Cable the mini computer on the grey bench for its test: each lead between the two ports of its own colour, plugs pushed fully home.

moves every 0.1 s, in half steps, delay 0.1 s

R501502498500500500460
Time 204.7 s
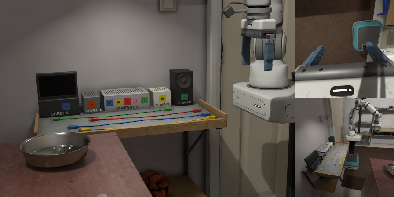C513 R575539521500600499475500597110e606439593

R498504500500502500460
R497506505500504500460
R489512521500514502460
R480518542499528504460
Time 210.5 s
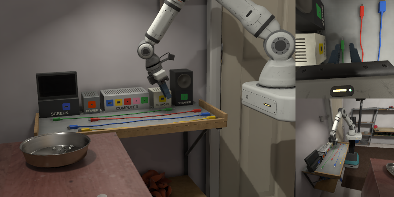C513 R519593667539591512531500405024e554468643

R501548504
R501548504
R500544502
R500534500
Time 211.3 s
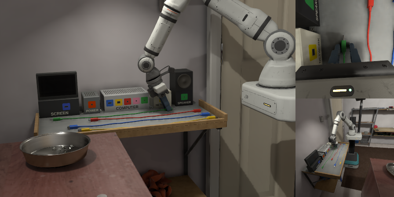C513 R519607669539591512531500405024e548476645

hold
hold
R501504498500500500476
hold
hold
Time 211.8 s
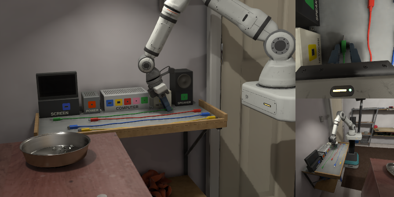C513 R519607669539591513531500405024e548476645

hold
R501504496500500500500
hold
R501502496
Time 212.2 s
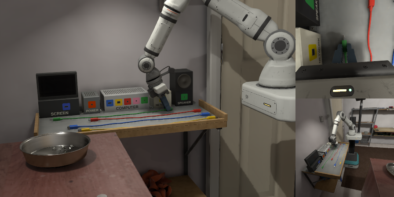C513 R519607669539591513531500405011e547476645

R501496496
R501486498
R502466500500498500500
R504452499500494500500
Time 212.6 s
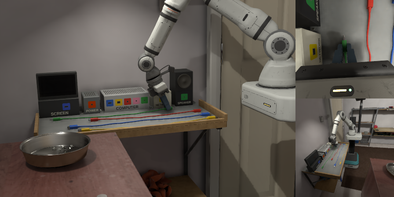C513 R519603669539591513532500405011e549474644

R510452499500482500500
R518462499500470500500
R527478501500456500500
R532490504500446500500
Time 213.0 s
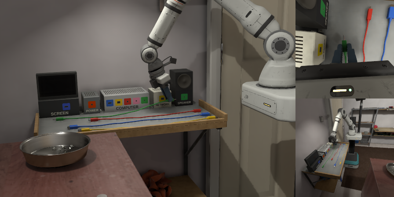C513 R523595669535592520550500414011e555466641

R536498505500438500500
R536498503500436500500
R536498503502436500500
R536498505502436500500
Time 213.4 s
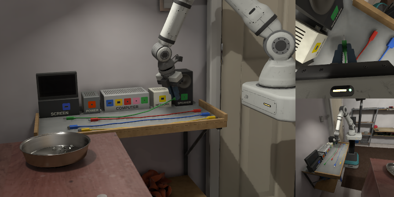C513 R530594671523591534583500445011e561460638

R538498505500434500500
R538496503498434500500
R538496505500436500500
R536500505500440500500
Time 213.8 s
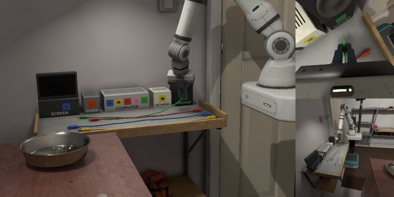C513 R538593672504591540599500489011e569454637

R530504505500446500500
R524508506500454500500
R515516511500468500500
R507524513500482500500
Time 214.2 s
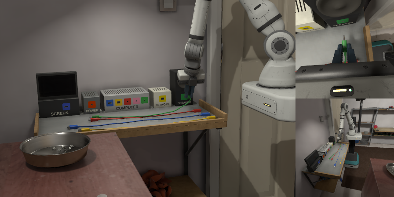C513 R543594674491591540598500521011e572452640

R501522510
R499514504
R500506502
hold
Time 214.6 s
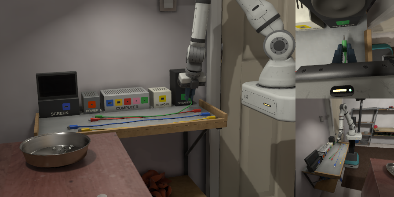C513 R543597676490591539597500524011e570454642

hold
hold
R498504507498498500500
R494506518496498501500
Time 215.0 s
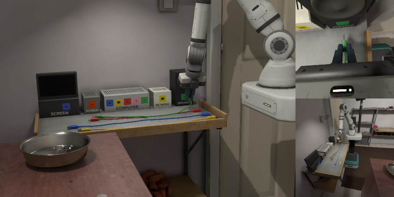C513 R542597677490592539597500525011e570454643

R494504526496498501500
R496504524
R496502517
R497502513
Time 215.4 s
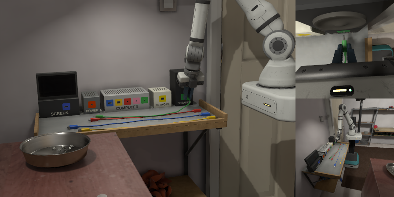C513 R541598682489592537597501525011e571454647

R497502513
R498504515
R496504517
R494504518502500501500
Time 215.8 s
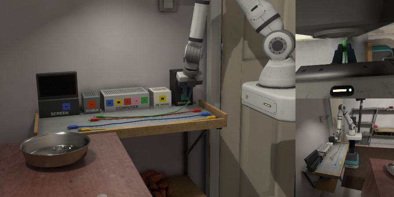C513 R540598685489592537597501526011e572454649

R494504524504500501500
R491504529507500502500
R490504527
hold
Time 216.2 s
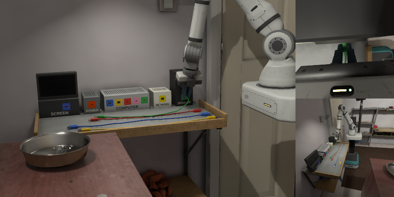C513 R540598687489592537597501526011e572455650

R496502509504502501500
R500502498502502500500
R501502496
hold
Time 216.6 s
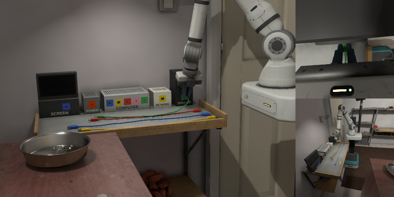C513 R540598686490592537597501525011e571455650

hold
R501502496500498500514
hold
hold
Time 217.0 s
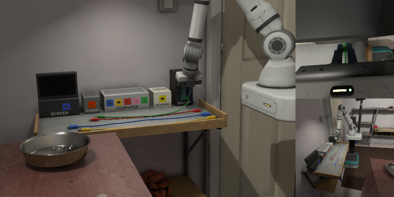C513 R540598686489592537597501526021e571455650

hold
R501500496
R502492493
R503480489
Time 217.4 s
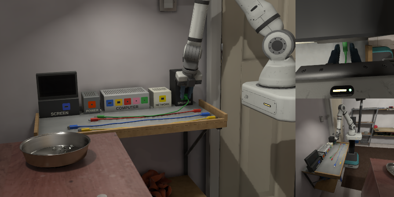C513 R540597686489592537597501526025e572454649

R502464483
R488460476500494500500
R468470471500486500500
R438488466500474500500
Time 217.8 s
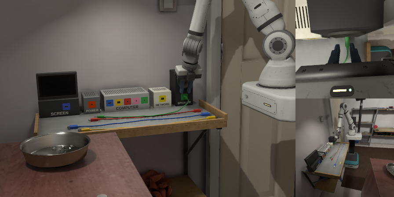C513 R537589682487592537595501530025e578449644

R407500458502462500500
R386506449502454500500
R374508443500450500500
R372508442499448502500
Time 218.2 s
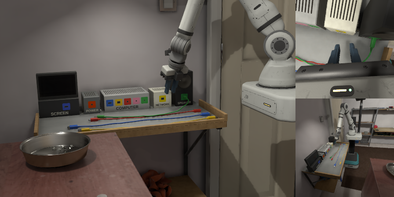C513 R515589672478592532582500557025e571453639

R372508442500446502500
R374508441500448502500
R376508443500450500500
R379508446499450502500
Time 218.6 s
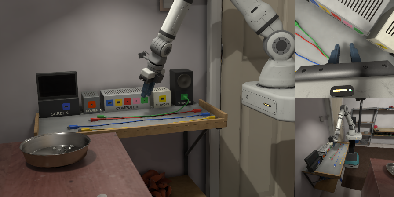C513 R488589661468592522556500583025e561460635

R379506448499452502500
R379504448501452504500
R381504448500452502500
R388506450500454502500
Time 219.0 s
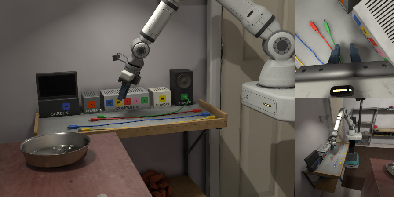C513 R462589651461592510524500597025e551470634

R409512457500462502500
R436522469500472502500
R467538484
R488550493500494500500
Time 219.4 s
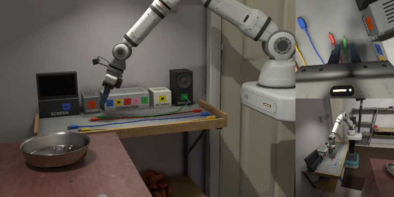C513 R448594645460591501504500600025e543480633

R499542496
R501526498
R501512498
hold
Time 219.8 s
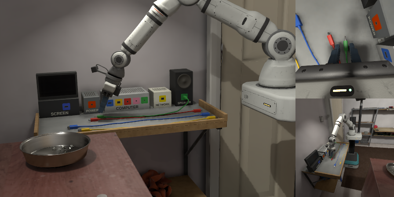C513 R447600644460592501503500600025e540484633

hold
R501500498
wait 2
R502506500
R502516500
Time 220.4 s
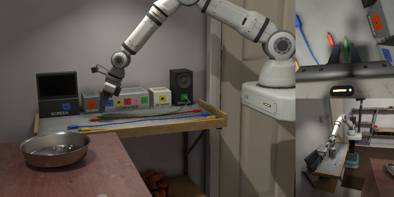C513 R447600644460591501503500600025e540484633

R502526500500502502500
R500530500
R500526500
R500518500
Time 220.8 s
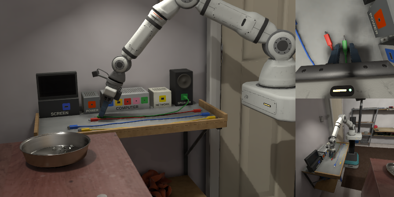C513 R447605645459591501504500600025e539487634

hold
R501504498
hold
hold
R501502496502500500476
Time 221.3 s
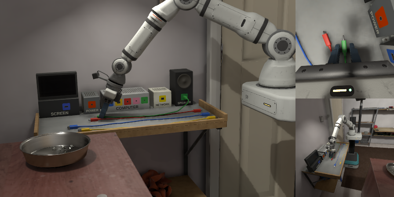C513 R447606645459591501504500600025e538488634

hold
hold
hold
hold
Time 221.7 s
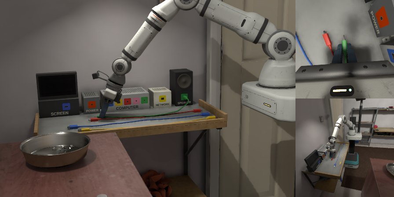C513 R448606645459591502504500600011e538488633

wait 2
R500494498
R501484498
R504464499500504500500
R511450501500508500500
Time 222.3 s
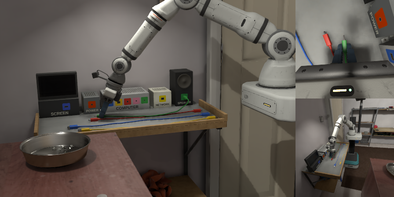C513 R448604645459591502504500600011e540485633

R526450506500518500500
R544462511500530500500
R560478516500544498500
R573492519501552498500
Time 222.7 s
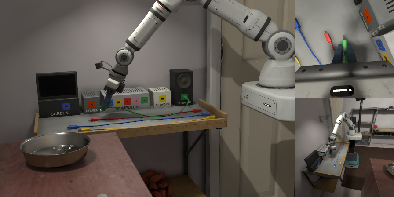C513 R454595647459591508520501598011e546476632

R580498521501558498500
R583500524502560500500
R586498528500564500500
R589498527500566500500
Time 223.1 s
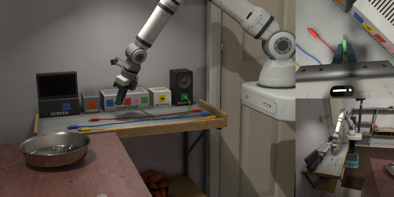C513 R470593653466591523557500582011e551469630

R591498526500566498500
R591498526500566498500
R581502525500560500500
R568506524502552500500
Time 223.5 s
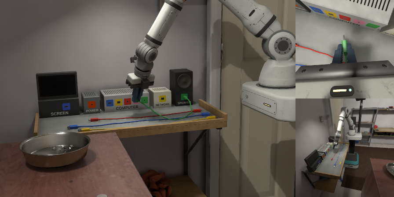C513 R488592659481592535588500547011e556464630

R547514523502536500500
R526522520500522500500
R512522515500510498500
R504516507
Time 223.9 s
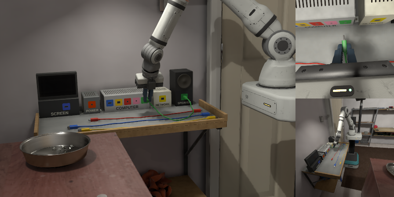C513 R497595664489592539597500526011e555465632

R502508501500500500500
R502504500
hold
hold
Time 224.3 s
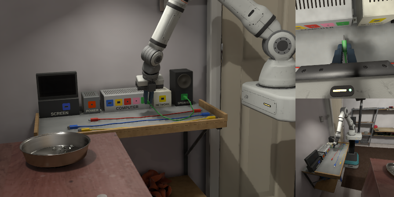C513 R497597665490592539597500525011e554466632

R498506509500502502500
R495508520501502504500
R492506525
R493502522
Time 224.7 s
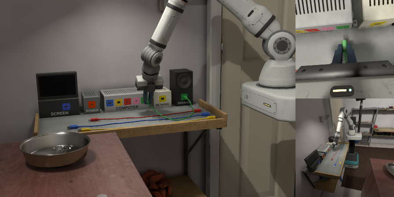C513 R496597668489591539597502524011e554466634

R496502517
R498502515
R497502513
R497502513
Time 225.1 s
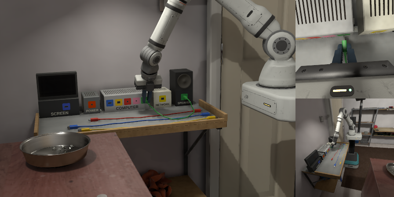C513 R495597672489591539597502524011e553467637

R496502516
R495502522
R494504526504500501500
R491504531507500502500
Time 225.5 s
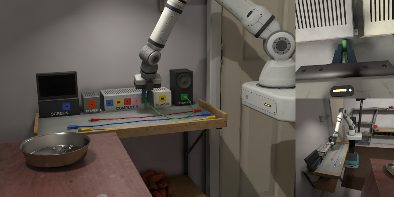C513 R494597674489592538597501525011e553467638

R493504529
hold
R497502511502502501500
R500502500
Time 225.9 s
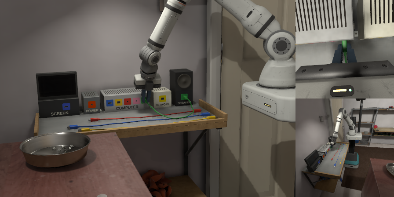C513 R494597675489592539597502525011e553468639

R500502498500500500500
R501502498500500500500
hold
hold
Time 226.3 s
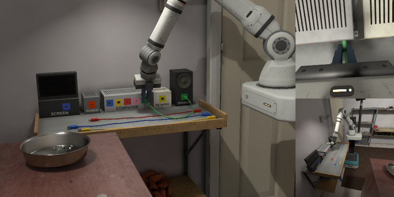C513 R494597675489592539597502525011e553468638

R501502498500500500515
hold
hold
hold
